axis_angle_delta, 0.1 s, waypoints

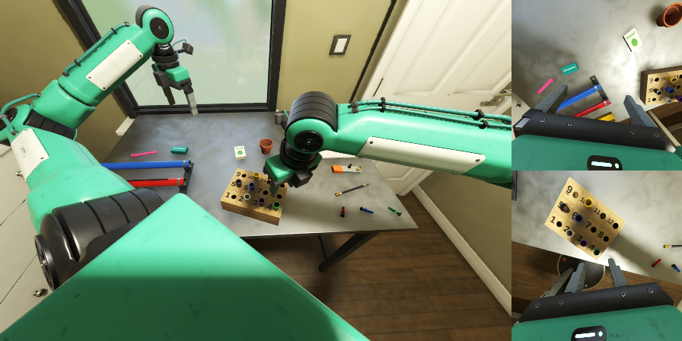R 366 151 188, 7 15 -99, 90 -43 0, 44. L 403 573 255, 0 0 -100, 0 -100 0, 110. Camera 117 50 542, 53 40 -75, 60 -80 0

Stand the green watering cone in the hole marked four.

done
